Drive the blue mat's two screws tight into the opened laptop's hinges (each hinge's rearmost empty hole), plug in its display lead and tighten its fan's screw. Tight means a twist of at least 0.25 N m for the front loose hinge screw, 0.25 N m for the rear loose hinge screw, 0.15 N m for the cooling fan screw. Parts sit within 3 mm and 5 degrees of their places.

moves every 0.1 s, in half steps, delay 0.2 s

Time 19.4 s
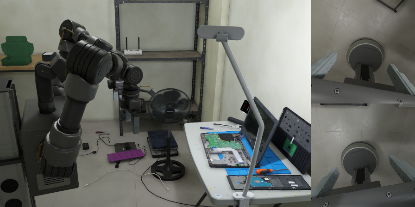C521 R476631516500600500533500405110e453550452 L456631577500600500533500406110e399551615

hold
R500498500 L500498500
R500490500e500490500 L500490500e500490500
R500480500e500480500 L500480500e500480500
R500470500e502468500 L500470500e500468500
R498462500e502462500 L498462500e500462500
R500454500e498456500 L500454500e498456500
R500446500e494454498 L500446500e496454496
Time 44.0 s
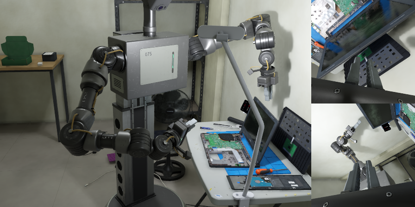C521 R538627519566489574477591534014e427628487 L641629590518598500576486563014e640545647

hold
hold
R500500500
hold
hold
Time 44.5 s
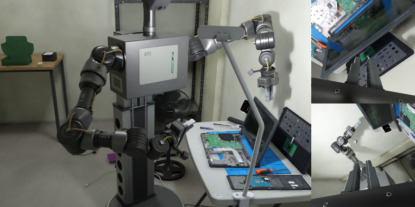C521 R537627519567489574477591534014e426628488 L640629589518598500577486563014e640545646

L494504498500508498500 B500500500
L488512495500516494500
L483518491499526490500
L485522487499532488500
L497520488501536486500
L511518489503536486500
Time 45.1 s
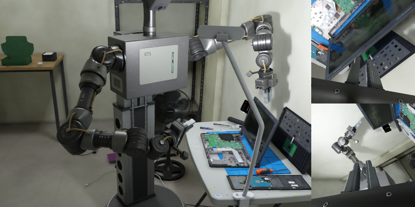C521 R537627518567489574477591534014e426628487 L638632588522597497584482552014e640546643

L529516490507536484500
L541516489509536485500
L555518487511536487500
L565522486513534489500e504510492
L573528485518532495500
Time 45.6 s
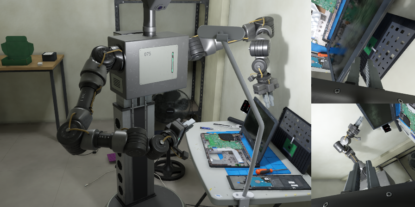C521 R537627519567489574477591534014e426628488 L644636585533594493593469522014e641549641

L573534481522530503500
L567542480525526511500
L557548478525520518500
L537556484524510525500e504536432
L521562487522504531500e501544424
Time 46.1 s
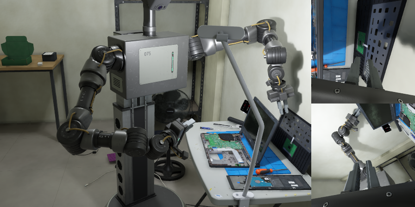C521 R537627519567489574477591534014e426628488 L661645581530595502595470492014e642552631

L502568494520496533500
L490570501518490531500
L473578512516484529500
L463580522514480525500
L456578533511478523500
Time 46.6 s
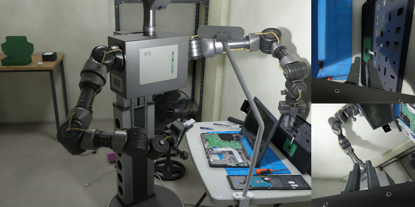C521 R537627519567489574477591534014e426628488 L664662579503598520600499491014e642565613

L452576541509480521500
L453572545509482521500
L455570551509486521500
L462564558509488517500
L470556570509488509500
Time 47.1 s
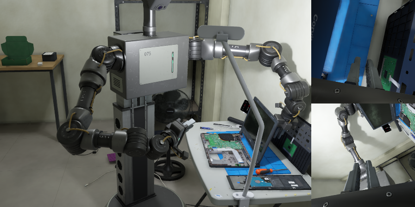C521 R537627519567489574477591534014e426628488 L652681588479594528598519509014e642580611

L483544581508488498500e510532562
L496534590507490488500
L508520596505490476500
L514512593504490470500
L515506575502492472500
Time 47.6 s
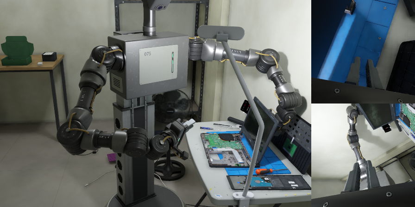C521 R537627519567489574477591534014e426628488 L647694608476592532596519519014e644586626

L511502553503494478500e500502562
L508500528
hold
hold
L500500500
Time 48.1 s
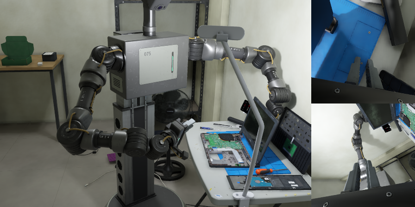C521 R537626519567489574477591534014e426628488 L650695622491594533597500525014e644586639

hold
L500504502
L498510500
L498516498
L498518498
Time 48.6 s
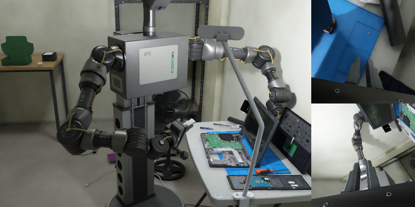C521 R537626519567489574477591534014e426628488 L650695622491594533597500525014e644586639

L498518500500500498500
L498518500
L500514498
hold
hold
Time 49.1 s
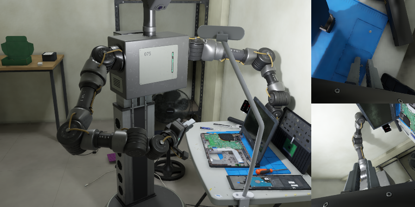C521 R537627519567489574477591534014e426628488 L650700622492594533597500525014e644589637

hold
L500502500
L498500500
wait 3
L498500500500500502496
hold
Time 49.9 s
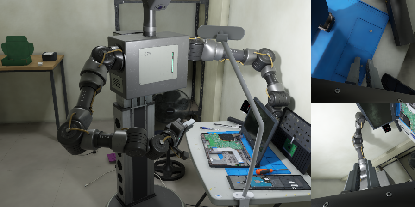C521 R537627519567489574477591534014e426628488 L650700622492594533597499525014e644589637

L500500500500500500496
L500500502500500500497
hold
L498500500500500500497
hold
